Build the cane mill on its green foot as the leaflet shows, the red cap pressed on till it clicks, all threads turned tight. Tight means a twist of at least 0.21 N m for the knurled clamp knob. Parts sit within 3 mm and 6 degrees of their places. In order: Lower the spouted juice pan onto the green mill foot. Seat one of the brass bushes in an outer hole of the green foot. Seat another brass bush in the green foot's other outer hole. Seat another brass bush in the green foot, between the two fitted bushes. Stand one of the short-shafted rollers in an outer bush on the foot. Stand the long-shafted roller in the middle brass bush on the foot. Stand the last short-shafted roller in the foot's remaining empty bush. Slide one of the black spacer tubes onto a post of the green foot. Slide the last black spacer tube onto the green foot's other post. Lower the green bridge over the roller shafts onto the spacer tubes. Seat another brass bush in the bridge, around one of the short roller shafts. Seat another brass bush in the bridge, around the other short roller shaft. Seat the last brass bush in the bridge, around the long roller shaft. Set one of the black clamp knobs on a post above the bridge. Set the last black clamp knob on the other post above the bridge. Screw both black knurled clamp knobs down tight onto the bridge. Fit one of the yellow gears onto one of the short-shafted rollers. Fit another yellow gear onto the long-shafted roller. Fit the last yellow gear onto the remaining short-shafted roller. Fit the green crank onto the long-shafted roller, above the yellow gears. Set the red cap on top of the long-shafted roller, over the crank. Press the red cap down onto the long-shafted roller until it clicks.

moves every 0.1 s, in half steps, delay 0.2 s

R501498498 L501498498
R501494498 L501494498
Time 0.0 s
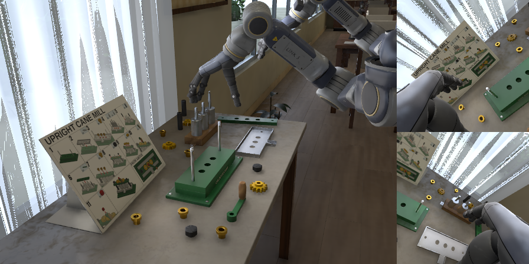C522 R565559563500600500413500549096t515488623i521606624m504606625r487607622l472604602e650550574 L511572484500600500587500451096t515512623i521394624m504394625r487393622l472396602e591566481

R501484498e498486501 L501484496e500486500
R501468496e500470500 L501470496e500470500
R501456496e498458501 L501458496e498460501
R501450496e496456501 L501450498e496456501
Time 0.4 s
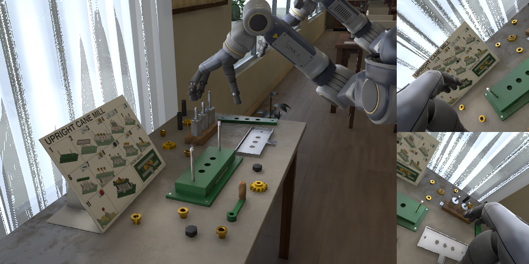C522 R565555563500600500413500549096t515488623i521606624m504606625r487607622l472604602e650546574 L511568484500600500587500451096t515512623i521394624m504394625r487393622l472396602e591563481

R501450496e496456501 L501450498e496454501
R501456496e498460501 L499456498e498458501
R501460498e500462500 L499462498e500460500
R501460498e500462500 L501462496e500462500
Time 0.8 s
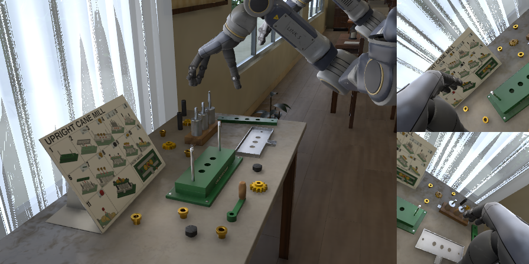C522 R565546563500600500413500549096t515488623i521606624m504606625r487607622l472604602e650538574 L511559484500600500587500451096t515512623i521394624m504394625r487393622l472396602e591555482

R501462498e500464500 L503462495e500464500
R501460496e498464501 L501460496e498464501
R501464496e498466501 L501464498e500466500
R501466496e500466500 L501466498e500466500
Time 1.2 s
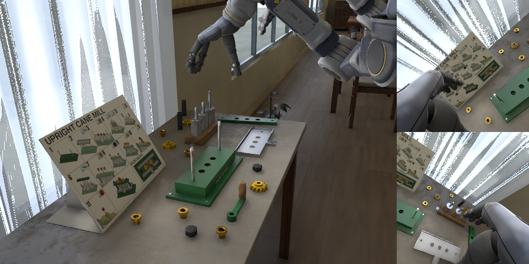C522 R566538563500600500413500549096t515488623i521606624m504606625r487607622l472604602e650530574 L511550484500600500587500451096t515512623i521394624m504394625r487393622l472396602e591547482

R501466498e500468500 L501468498e500468500
R501472498e500472500 L501474496e499472498
R501486496e502484499 L501486496e501484498
R501496496
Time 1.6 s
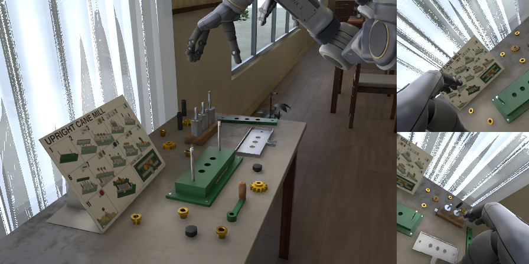C522 R566530563500600500413500549096t515488623i521606624m504606625r487607622l472604602e650521574 L511543484500600500587500451096t515512623i521394624m504394625r487393622l472396602e591538481

hold
hold
hold
hold
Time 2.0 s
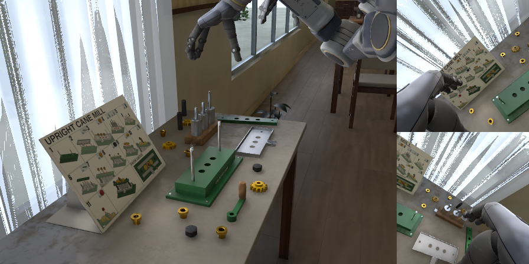C522 R565530563500600500413500549096t515488623i521606624m504606625r487607622l472604602e650520574 L511542484500600500587500451096t515512623i521394624m504394625r487393622l472396602e591537481

B502494502
B507483507
B512470512
B516459516
B519452519
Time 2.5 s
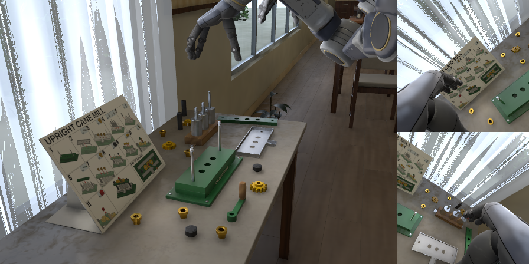C522 R565529564500600500412500548096t515488623i521606624m504606625r487607622l472604602e650520577 L511542484500600500588500452096t515512623i521394624m504394625r487393622l472396602e591537484

B521450520
B520452519
B517457517
B514466514
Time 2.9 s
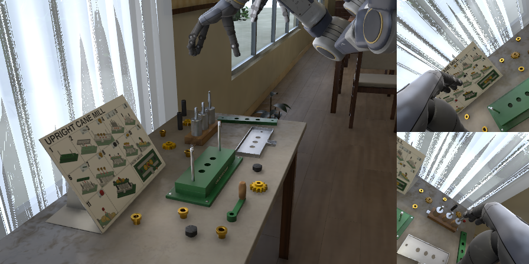C522 R560530586500600499410500543096t515488623i521606624m504606625r487607622l472604602e643520605 L512542504500600499590500457096t515512623i521394624m504394625r487393622l472396602e592537508

B510477510
B504489504
hold
hold
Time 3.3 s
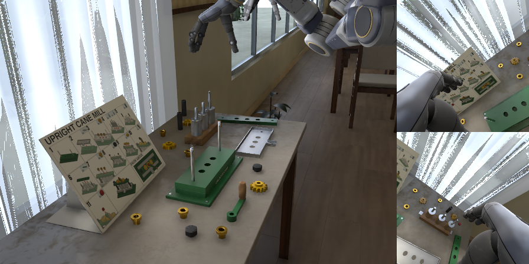C522 R557530597500600499408500540096t515488623i521606624m504606625r487607622l472604602e639520616 L511542513500600499592500461096t515512623i521394624m504394625r487393622l472396602e591537518

hold
hold
hold
hold
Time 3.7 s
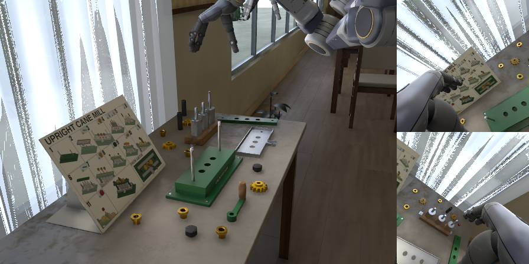C522 R557529595500600500408500539096t515488623i521606624m504606625r487607622l472604602e640520617 L511542511500600500592500461096t515512623i521394624m504394625r487393622l472396602e591537518

hold
hold
hold
R501498496
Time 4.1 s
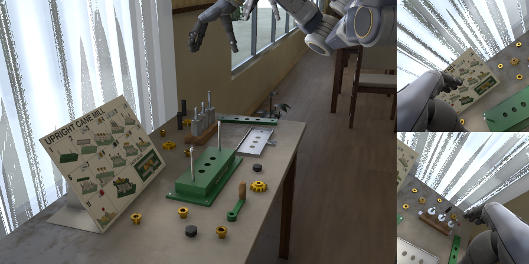C522 R557530597500600499408500540096t515488623i521606624m504606625r487607622l472604602e640520617 L511542513500600500592500461096t515512623i521394624m504394625r487393622l472396602e591537518

Li499500500m500504500
Li498500500m500524497r500516501l500505502
Li496500500m501551480r500544493l502529507
Li495500500m502556456r502563465l506558492
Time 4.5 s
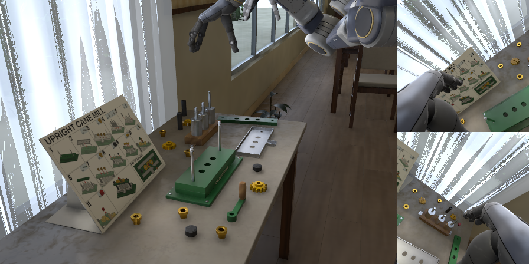C522 R557530596500600500408500539096t515488623i521606624m504606625r487607622l472604602e640520617 L511542512500600500592500461096t515512623i521394624m504394625r487393622l472396602e591537518

Lm502536456r503550448l507560464
Lm501514472r502522456l505536455
Lm501503491r501504479l501509465
Lm500501494
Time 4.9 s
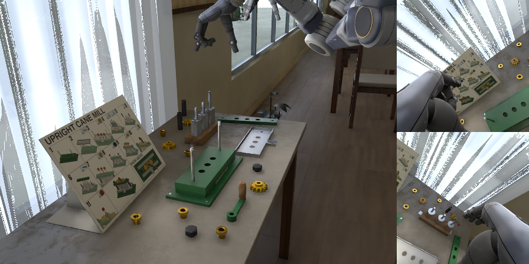C522 R557530597500600500408500540096t515488623i521606624m504606625r487607622l472604602e640520617 L511542512500600500592500461072t515512623i516396624m506455582r490460581l479460585e591537518

Lr500500498l500499495
Ri499500500m500496500 Lm500500497r500500496l501500497
Ri497500500m500476497r500484501l500495502 Lr500500496
Ri496500500m501449480r500456492l502471507 Lr500500498
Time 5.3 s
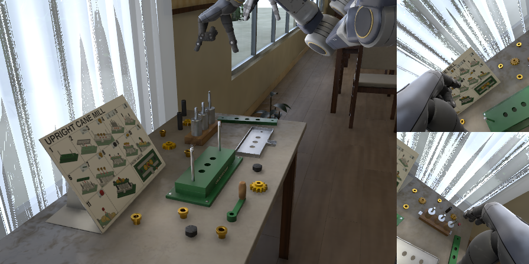C522 R557530597500600500408500539096t515488623i521606624m504606625r487607622l472604602e640520617 L511542512500600500592500461071t515512623i515396624m506456574r490460570l478461561e591537518

Ri495500500m502444456r502437465l506442492 Lr500500499
Rm502464456r503450448l507440464
Rm501486471r503476456l505464455
Rr501496478l501492466
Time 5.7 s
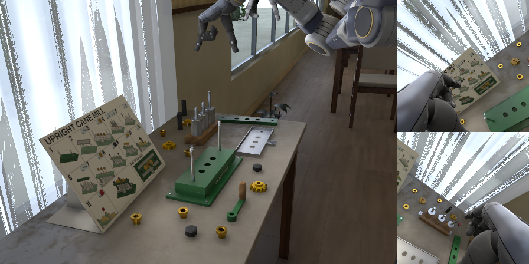C522 R557530597500600500408500540074t515488623i516605624m505550596r488551603l475560605e640520617 L511542512500600500592500461071t515512623i515396624m506456575r490460567l479461559e591537518

Rm500499495l500501488
Rr500501496l501500495
R504506499t500505502i500489502l501500496 L503506503t500495501i500506501
R507532504t500512502i500483502l500500497 L509528518502500499500t500488501i500512501
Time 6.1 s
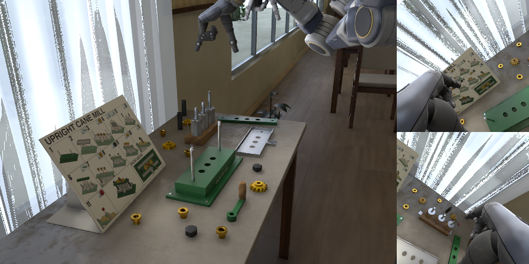C522 R557530597500600500408500539072t515488623i515605624m506544576r490540570l479539563e640520617 L511542512500600500592500461071t515512623i515396624m506456575r490460567l479461559e591537518

R513560511498500501500t500511501i500484501 L515552535506500498500t500488501i500512500
R517582516t500512500i500489500 L519570549508500498500t500487500i500507499
R520592520t500509500i500489500e548572485 L521580557507498496500t500488500i500508499e549550483
R519596518499498502500t500511500i500488500e552572478 L521584558507498496500t500487500i500512500e548548479
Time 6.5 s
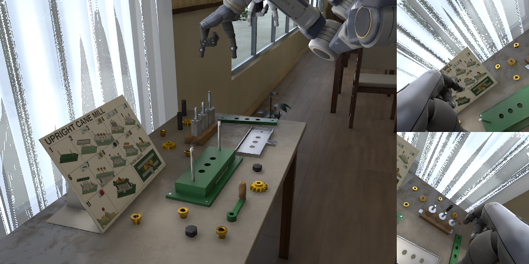C522 R558537598500600499408501539054t515498625i515590626m506544575r490540567l479539560e643526617 L513548517501600502592500461055t515502624i515408626m506456575r490460567l479461559e595542517

R517596518t500512500i500489500e551574472 L521584557508500498500t500487500i500512500e543548476
R517596518498500501500t500510500i500488500e545572468 L521584557508500498500t500488500i500512500e539546473
R517596518498500501500t500510500i500488500e544568462 L521582557508498498500t500490500i500512500e534542472
R519596518t500509500i500488500e545566457 L521582558508498498500t500491500i500512500e530538474
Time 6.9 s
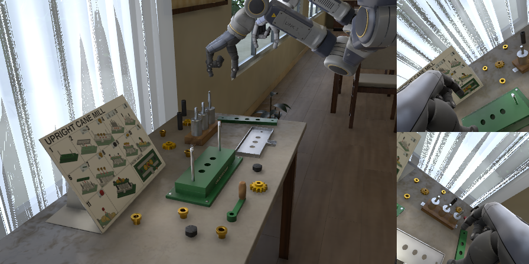C522 R562558603499600498408500539036t515510625i515577626m506544575r490540567l479539560e654542612 L517567530503600507592500461035t515488624i515420625m506456575r490460567l479461559e606553513

R520596520499500502500t500509500i500494500e542560454 L521584558508500498500t500492500i500512500e524534475
R518596520t500511500i500495500 L521584558508500498500t500491500i500505500e518530475
R518596520t500506499i500497499 L521582558508500498500t500494500i500503500e513526478
R518596520498498501500t501512497i502485496m500500498r500500498l500500498 L519582557508498498500t501488497i502513496m500500498r500500498l500500499e508522481
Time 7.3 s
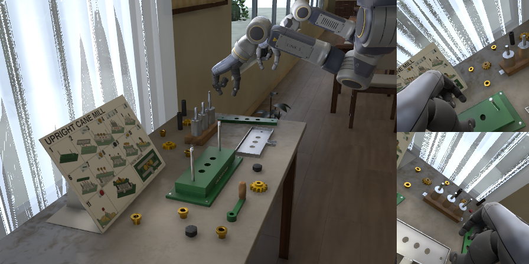C522 R566582608498600495408500539017t515522625i515564626m506544575r490540567l479539560e666560600 L522588546505599513592500462014t515475624i515435626m506457574r490460567l479461559e613563506

R518594520t500504500i500499500m500500499r500500499l501500500 L519582557508498498500t500497500i500502500m500500499r500500499l500500501e502520483
R520594520t500510498i501491497r500500499l500500499 L521584557508500498500t500490497i501511497r500500499l500500499e498518486
R520596520498500501500t499496501i499507502l500500501 L520586555508500498500t499505502i499494502m500500501l500500501e493516489
R518596520t499499501m500500501r500500501 L519588549508498498500t499502501i499496501e487514491
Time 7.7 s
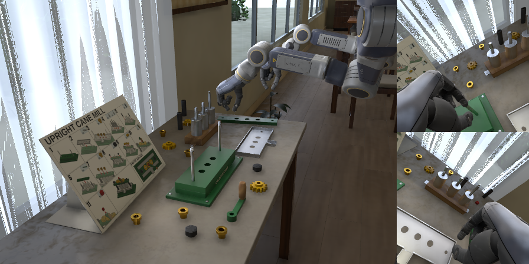C522 R570604613498600494407500538003t516532624i516556624m506544573r490540565l479539559e671568590 L526606559507598518593500463002t516466623i516442624m506457573r490460566l479461559e614567502

R518596520499500502500 L515592542508498498500r500500501e481514492
R518594520 L511594532506500498500t500501500
R517588518 L508588525
R514574515500498500500 L506570517502500499500
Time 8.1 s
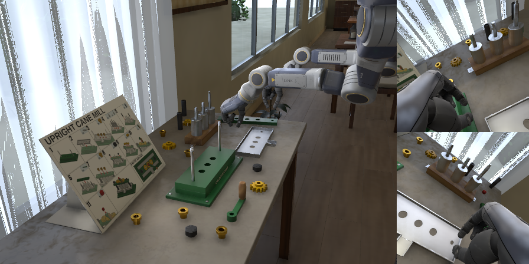C522 R573623618497600493407500537006t515531624i516560625m506544574r490540566l478539560e672573585 L530624569509597522593500463005t515468624i516439625m506456574r490460566l479461560e612569500

R511554510 L506550507
R507526504 L502522501
L501504498502500501500
hold
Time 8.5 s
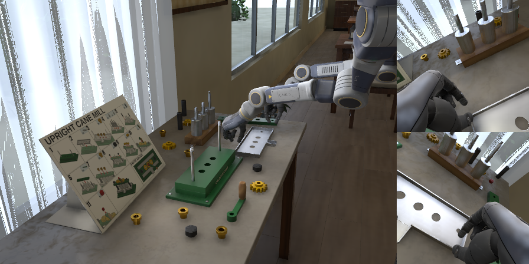C522 R576640621497600492407500537006t515532625i516561626m506544575r490540566l478539560e670576582 L531640574510597524593499463006t515468624i515439625m506456574r490460566l479461560e606572499

hold
hold
L499498498
R499496496 L499496496
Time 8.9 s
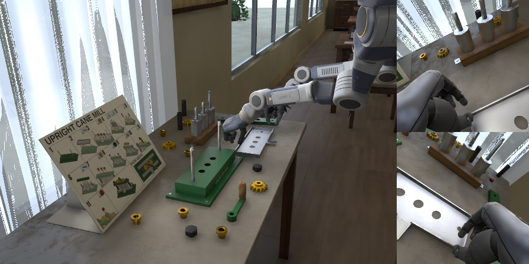C522 R576641622497600492407500537006t515532625i516561626m506544575r490540566l478539560e670576582 L532641574510596524593500463006t515468624i515439625m506456574r490460566l479461560e606573499

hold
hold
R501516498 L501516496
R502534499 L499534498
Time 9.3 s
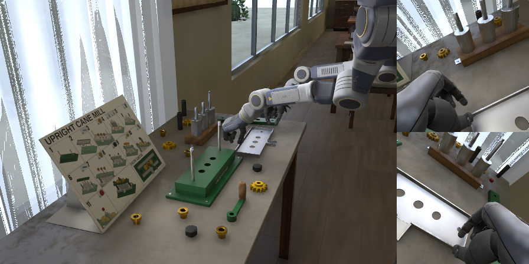C522 R576640621497600492407500537006t515532625i516561626m506544575r490540566l478539560e670576582 L531641574510596525593500463006t515468624i515439625m506456574r490460566l479461560e606572499

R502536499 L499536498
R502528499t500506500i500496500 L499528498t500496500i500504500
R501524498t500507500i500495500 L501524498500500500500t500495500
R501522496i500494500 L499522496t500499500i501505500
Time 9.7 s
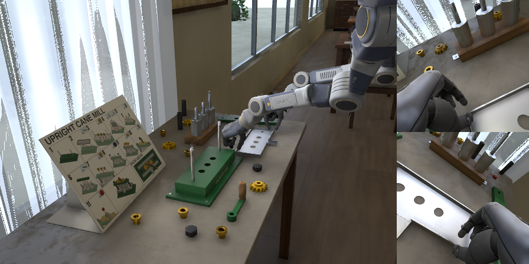C522 R576647622497600492407500537006t515532625i516561626m506544575r490540566l478539560e669577581 L531647574510597524593500463006t515468624i515439625m506456574r490460566l479461560e604573498

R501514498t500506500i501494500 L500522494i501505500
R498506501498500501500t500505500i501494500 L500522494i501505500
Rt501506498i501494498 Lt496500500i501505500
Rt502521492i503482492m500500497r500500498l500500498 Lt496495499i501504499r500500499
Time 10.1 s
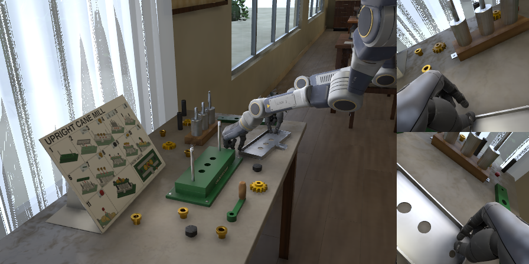C522 R577651621497600492407500537000t515539625i517552625m506544575r490540566l478539560e667579580 L531648574510596525593500463003t520469624i516445626m506456574r490460566l479461560e601573499

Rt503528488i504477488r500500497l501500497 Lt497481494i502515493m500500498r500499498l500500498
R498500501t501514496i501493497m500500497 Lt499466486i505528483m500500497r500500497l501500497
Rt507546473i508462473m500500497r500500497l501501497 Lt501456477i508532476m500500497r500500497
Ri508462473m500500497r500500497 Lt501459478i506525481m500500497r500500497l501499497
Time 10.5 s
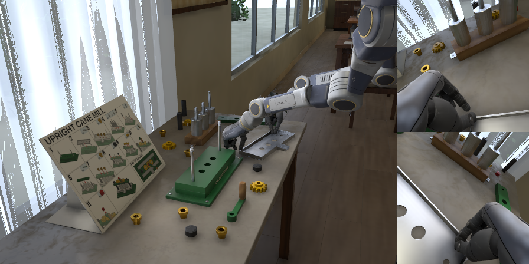C522 R577651621497600491407500537000t513540625i518547624m506544572r490540564l479539558e667579580 L532649575511596525593500463000t520469624i518456622m506456573r490460565l478461559e601573499

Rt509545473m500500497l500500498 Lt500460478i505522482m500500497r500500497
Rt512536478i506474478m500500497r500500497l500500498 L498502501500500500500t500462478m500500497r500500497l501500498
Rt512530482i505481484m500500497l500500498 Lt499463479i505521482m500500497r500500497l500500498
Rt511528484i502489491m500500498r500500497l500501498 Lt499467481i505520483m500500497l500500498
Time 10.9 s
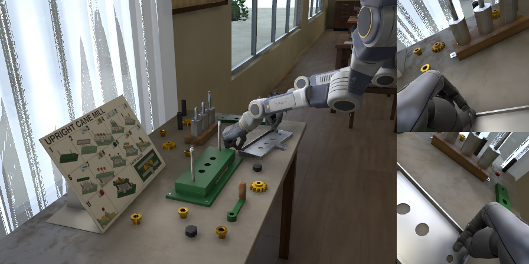C522 R577651621497600491407500537000t508557618i521527614m506546569r491540561l479540555e667579580 L532649574511596525593500462000t522465623i519459620m506456569r490460562l479460555e601573499

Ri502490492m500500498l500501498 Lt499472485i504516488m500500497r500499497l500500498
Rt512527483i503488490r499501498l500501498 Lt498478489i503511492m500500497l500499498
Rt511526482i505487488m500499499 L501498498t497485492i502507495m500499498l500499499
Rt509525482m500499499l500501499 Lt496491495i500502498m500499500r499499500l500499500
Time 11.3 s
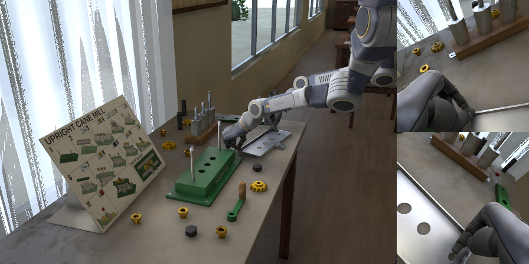C522 R576651622497600491407500537000t508559618i521527614m506550568r491540558l479540552e667579580 L532649575511596525593499462000t522463622i518456620m506456566r490459558l479460553e602573499

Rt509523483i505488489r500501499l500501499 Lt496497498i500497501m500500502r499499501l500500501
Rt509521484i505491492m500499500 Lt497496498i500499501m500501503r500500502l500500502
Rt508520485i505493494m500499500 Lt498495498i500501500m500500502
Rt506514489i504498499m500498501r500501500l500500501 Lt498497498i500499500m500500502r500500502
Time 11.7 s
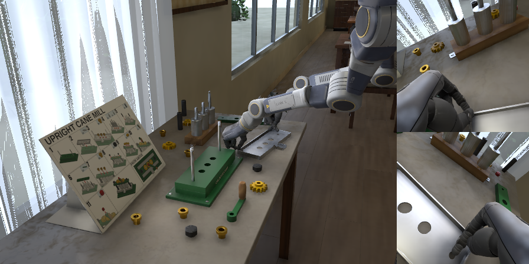C522 R576651622497600491407500537000t509563615i522524611m506551568r490541557l478542551e667579580 L532649575511596525593500462000t520464621i518453620m506456566r490458558l478459553e602573499

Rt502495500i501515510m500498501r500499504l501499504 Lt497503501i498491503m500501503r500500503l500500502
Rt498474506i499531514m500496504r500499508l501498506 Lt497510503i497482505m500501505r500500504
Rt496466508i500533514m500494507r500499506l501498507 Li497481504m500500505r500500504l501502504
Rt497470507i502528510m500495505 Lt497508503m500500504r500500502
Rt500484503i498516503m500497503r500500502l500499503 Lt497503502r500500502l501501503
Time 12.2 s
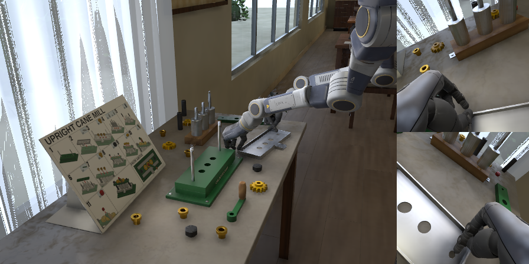C522 R577651622497600491407500537000t509553616i521542622m505549570r490540562l479540556e667579580 L532649575510596525593500462004t518468622i516440625m507457571r490459563l478460556e602573499

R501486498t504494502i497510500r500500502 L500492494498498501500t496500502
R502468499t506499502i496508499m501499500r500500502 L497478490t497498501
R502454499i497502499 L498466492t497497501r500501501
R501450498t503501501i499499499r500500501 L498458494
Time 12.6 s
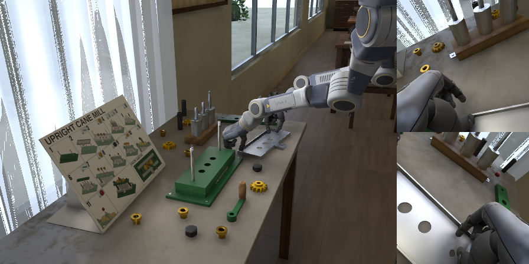C522 R577649622497600491407500537010t510530622i519564627m505545575r490540565l479539560e668578581 L532648575510597524593499463014t516472625i515431626m507457574r490459565l479461559e603573499

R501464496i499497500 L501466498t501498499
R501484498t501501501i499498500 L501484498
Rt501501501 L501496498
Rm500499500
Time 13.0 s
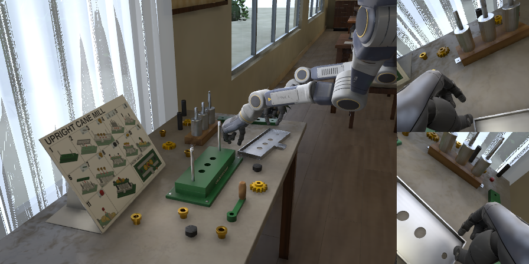C522 R577641622497600492407500537009t513530623i517564626m506544574r490540566l479539560e670577581 L531641574510597524593500463011t513469625i515431626m507457574r490460566l479461559e606573499

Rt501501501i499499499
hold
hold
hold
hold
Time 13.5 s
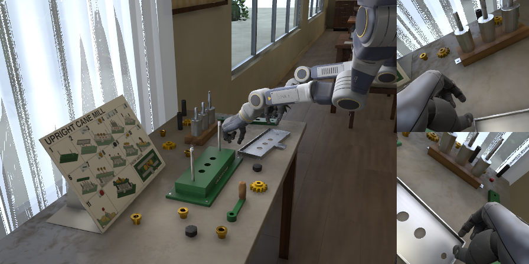C522 R577640622497600491407500537006t514531625i515562625m506544574r490540566l479539560e670577581 L531641574510597524593499463010t515469624i515431626m507457574r490460566l479461559e606573499

hold
hold
hold
hold
hold
hold
hold
hold
hold
hold
hold
hold
hold
hold
hold
hold
hold
hold
hold
hold
hold
hold
Lt500499500
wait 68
R496498507495510503500 L501472498
R490498519489518507500 L501446498
R489500521487520507500 L501432498
R491500521487522507500 L503432497e520482513
